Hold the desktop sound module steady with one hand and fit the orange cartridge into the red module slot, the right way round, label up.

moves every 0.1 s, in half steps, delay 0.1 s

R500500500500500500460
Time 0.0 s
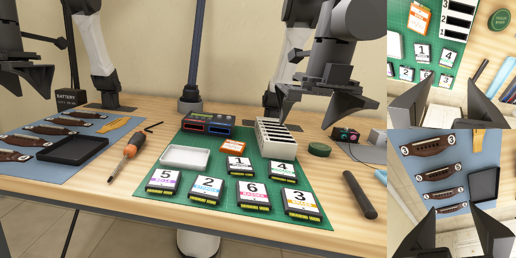C521 R408533379501600502598499482075 L553533353499600502598501482075

R514498511499494502460 L493500508503502499500
R538496530496484502460 L481502521505504499500
R565496548492472505460 L466506538511506497500
R582494558489464507472 L453512556515510495500
R592494561486460508500 L443512569516512493500
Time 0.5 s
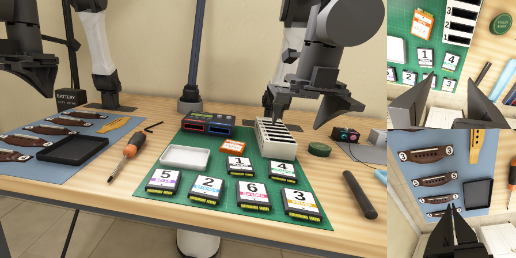C521 R417533384500600500600500493000 L549534357500600506598501479075

R596494566487458506500 L441512577516512493500
R596496566489460507500 L443512573515510495500
R598496567490460508500 L447514566515508495500
R598498567489462510500 L452516558515508495500
R596498566489462510500 L457518549514508496500
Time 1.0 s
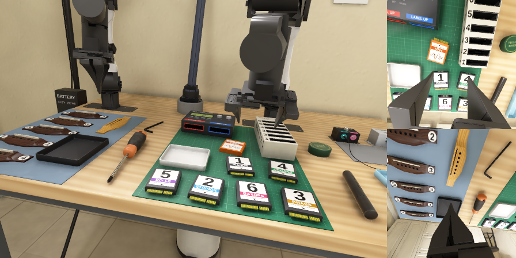C521 R440533398497599490596506528000 L536539371506598518595500470075

R594498565489464507500 L466522542514506496500
R592498564489462507500 L473526538515506495500
R593500562489462507500 L479528532
R596504557488462509500 L482524527
R598506553488464509500 L488518521
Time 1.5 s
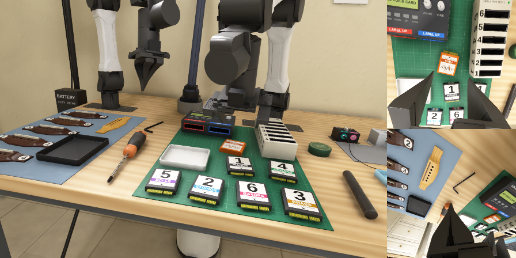C521 R462532413497598480582514556000 L529542379509597524594500465075

R605504550489464507500
R609502548488462505500
R610504546488462505500
R610508542487462506500
R611512536487462506500
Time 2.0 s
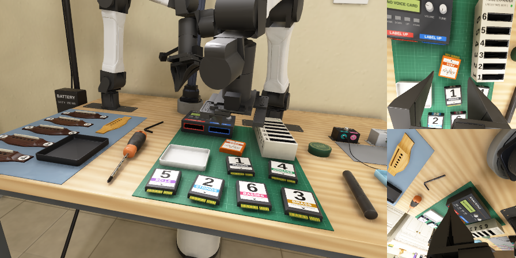C521 R486534425499596471559524577000 L528543380510596525594499465075

R600514527490466506500
R580516515492472505500
R554512506494482503500
hold
R514502496
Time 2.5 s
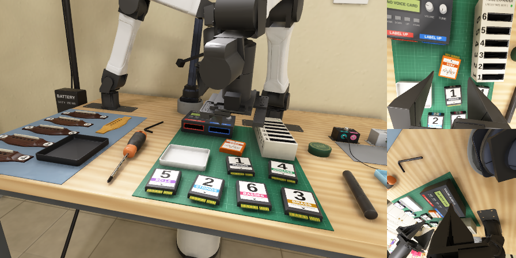C521 R503537430503594466541530586000 L528543380510596525594499465075

R509502496
hold
R499494486496494500500
R486484469492488498500
R478482459490482494500
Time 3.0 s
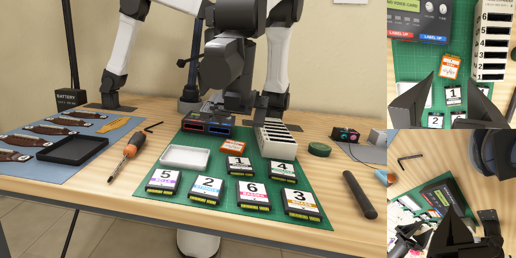C521 R503536428504593464538532587000 L528543380510596525594499465075

R473488456490484494500
R481492465490488497500
R491494481
hold
hold
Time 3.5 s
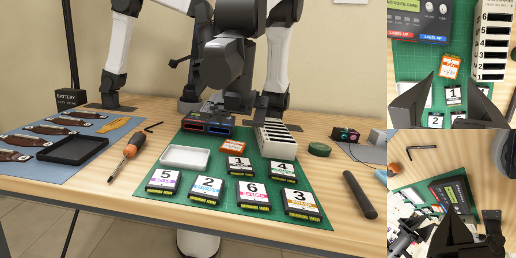C521 R500536423509592461531534589000 L528543380510596525594499465075

R496508500492498498500 L491514492491502507500
R497520505487496495500 L486522485481506512500
R498530503481496493500 L486534485475510515500
R502532504479496492500 L487538490473510514500
R501532503481496493500 L491540492477508512500
R498530503482496494500 L493540496
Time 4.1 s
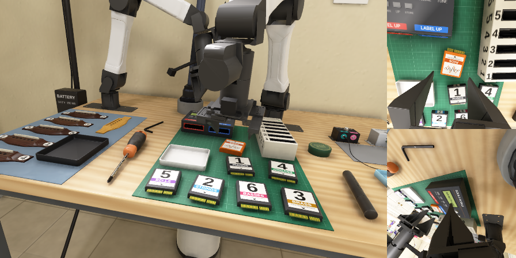C521 R500541423512588453530542586000 L526550378504599513592502461075

R496528502485496498500 L499540502495504501500
R499526502488498500500 L503540506501504498500
R500524500 L506536506
R499528497496500502500 L504530505
R497526498 L504522505502502497500
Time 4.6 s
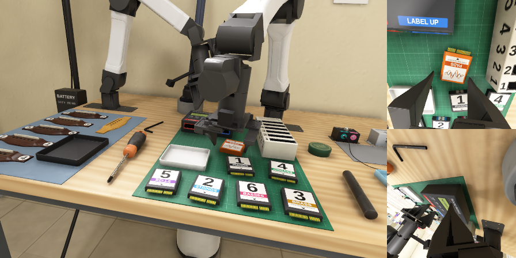C521 R501548424516582446529549582000 L525559378501600507591503459075

hold
R495518501
L502512504502502497460
L502512504501502498460
L502512504501502498460
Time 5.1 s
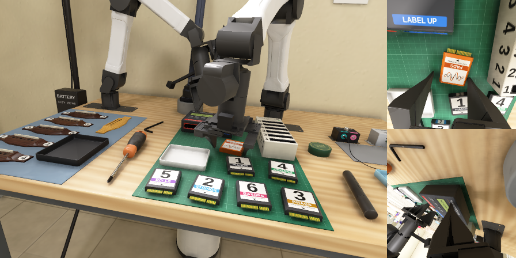C521 R501549424516582445529549582000 L525560378501600507591502459066

L501510505503502499490
R492526502503500506500 L493500500503500499490
R486538508507502509500 L479480497501498498490
R483550513513502510500 L450468494498492496500
R480562518516502512500 L420466497493486496500
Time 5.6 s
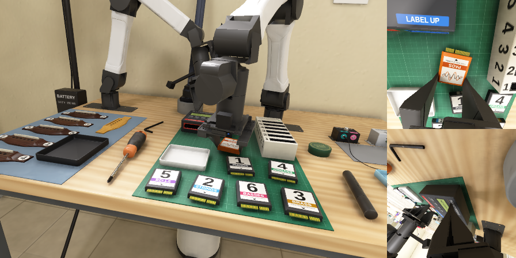C521 R501549424516582445529549582000 L524558378502600508592501460054

R474574520519502516500 L403478508494484494500
R468584523522502518500 L403494519499482497500
R461592526526504520500 L410502526501484498500
R456602527526504522500 L424506530501488498500
R454604526528504523500 L443504534502494501500
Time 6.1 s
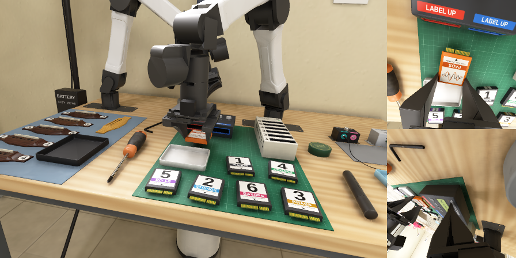C521 R501549424515583446529549582000 L503554380503600505596499472054

R453606528 L465500540502496504500
L481500540502498504500
L495500536502498504500
L501494526
hold
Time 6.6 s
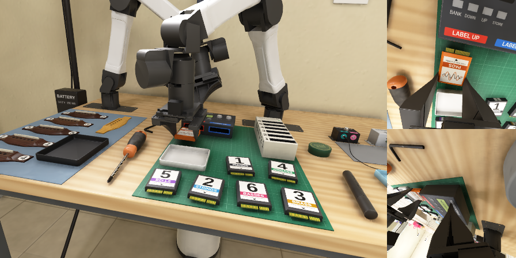C521 R501549424515583446529549582000 L497556388502600507596500473054

hold
hold
L498490508
L500488512
L502488513501498505500
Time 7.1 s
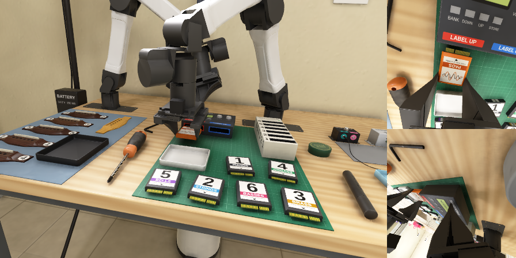C521 R501549424515583446529549582000 L498555389502600506596500473054

L503490511501496505500
L501492510
L499492509
hold
hold
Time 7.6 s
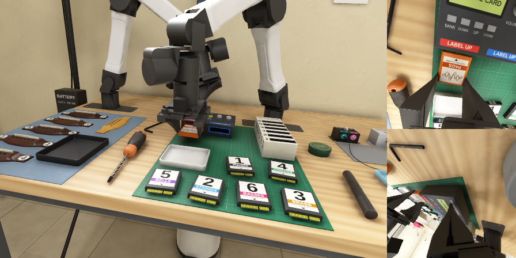C521 R501549424515583446529549582000 L499555391501600507597501474054

hold
L495492504
L496494507
L495494509500498504500
L497496510
L497494512502498504500
L501494517505498503500
L507492527509500501500
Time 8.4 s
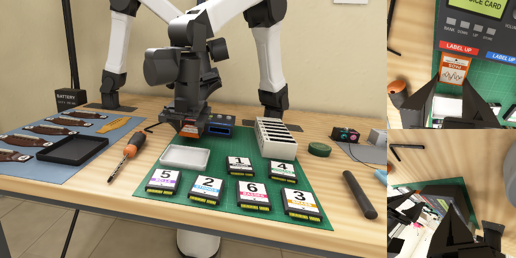C521 R501549424515583446529549582000 L499555392501600508597501475054

L513492538512500495500
L522494545516500489500
L528494551519500483500
L533488559524502486500
L538484566529502489500
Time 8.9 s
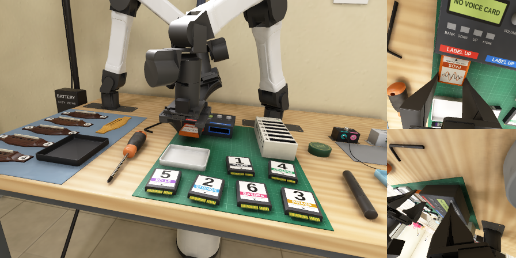C521 R501549424515583446529549582000 L500555394501600510597501476054

L541484576532502484500
L545482585537502477500
L554474601543502474500
L563466621549504473500
L573460640555504470500
L580454656563502465500
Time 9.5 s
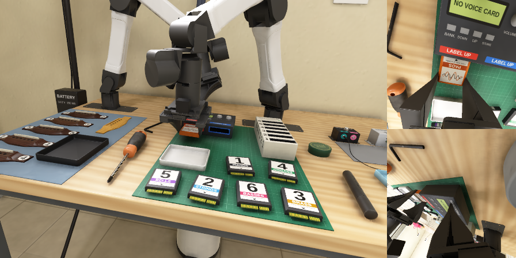C521 R501549424515582446529549582000 L500555394501599510597502475054

L589442668571502458500
L600430689582502451500
L610418707593500445500
L618406721600498441500
L621404727601498439500
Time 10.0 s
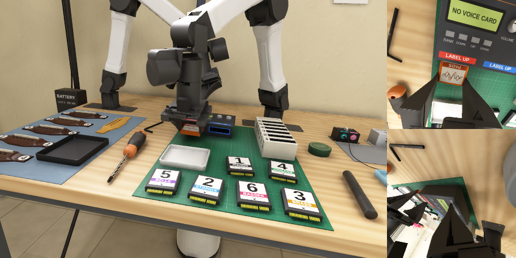C521 R501549424515582446529549582000 L501555397502599511597501475054

L620404726
L619406719
L619410712595498442500
L604422689586498449500
L591436665575498456500
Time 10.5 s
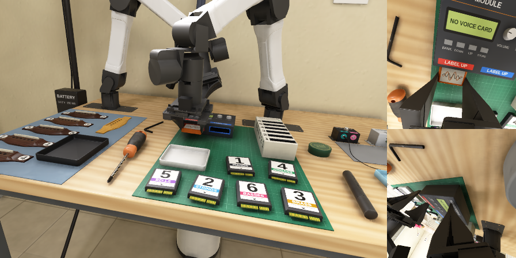C521 R501549424515582446529549582000 L502555400502599512597501475054

L580452645564500463500
L566466620552500470500
R451604527530506524500 L554474594541500478500
L541480568527500486500
L525486540516498493500
L508492514503498499500
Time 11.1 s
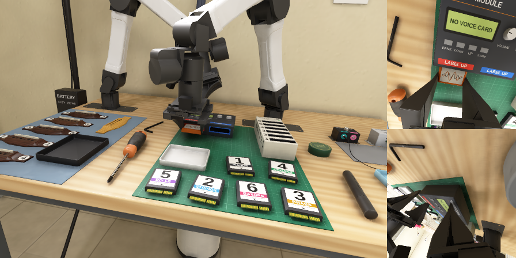C521 R501549424515582445529549582000 L501555399501600510597502475054

L493496484491496507500
L479498460481496512500
L477498461480496514500
L477498461
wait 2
R467586525525504517500 L488498481490498508521
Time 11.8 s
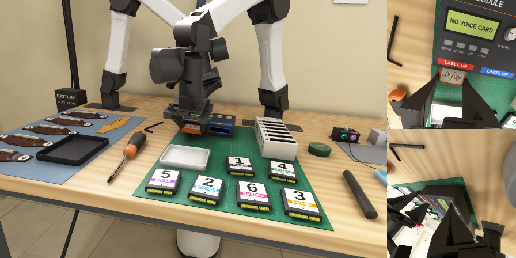C521 R501549424515582445529549582000 L501555397500600507597502477054

R479564520521504512500 L498500496498498503500
R488542509512504507500 L500500500499498502500
R494516499504502505500 L500496496
R490482494501502503500 L499476490
R480450495502502501540 L499452483
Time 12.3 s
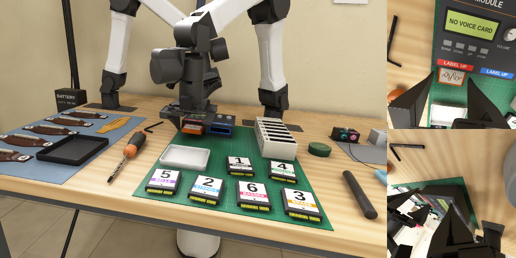C521 R501549423516582445529549582000 L502555398500600508597502477075

R460424493501502498540 L494422466
R448408493500500493540 L493404449
R446420494498500492540 L494414443
R446448496500500496531 L500440449
R460482502 L505474468
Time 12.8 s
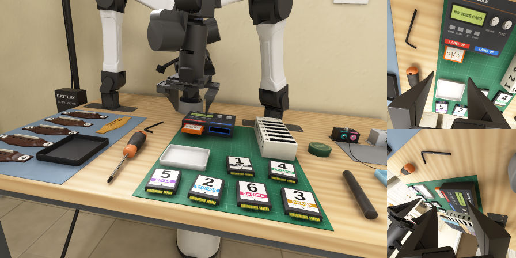C521 R491534422516582445531549581075 L500538389497600506597504478075

R473500503
hold
hold
hold
hold
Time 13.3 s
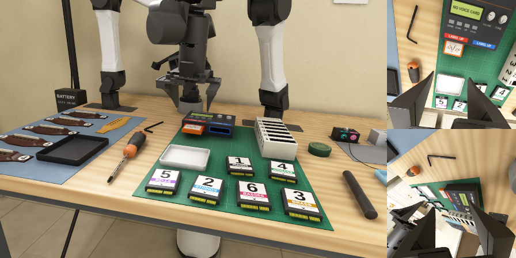C521 R487533422515582445530549582075 L501536387498600507597503478075

hold
hold
hold
hold
hold
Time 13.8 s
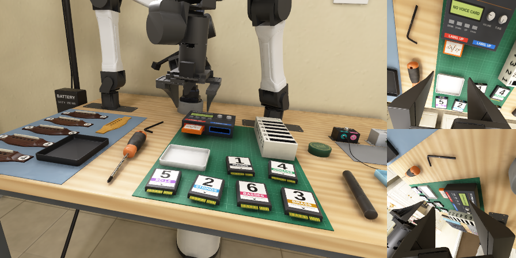C521 R487533422515582445530549582075 L501536387498600507597503478075

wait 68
R492500502
hold
hold
hold
hold
hold
hold
hold
hold
hold
hold
hold
hold
hold
hold
hold
hold
L502502497
hold
hold
hold
hold
hold
hold
hold
hold
hold
hold
hold
hold
hold
hold
hold
hold
hold
hold
hold
hold
hold
hold
hold
hold
hold
hold
hold
hold
hold
hold
hold
hold
hold
hold
hold
hold
hold
hold
hold
hold
hold
hold
hold
hold
hold
hold
hold
hold
hold
hold
hold
hold
hold
hold
hold
hold
hold
done
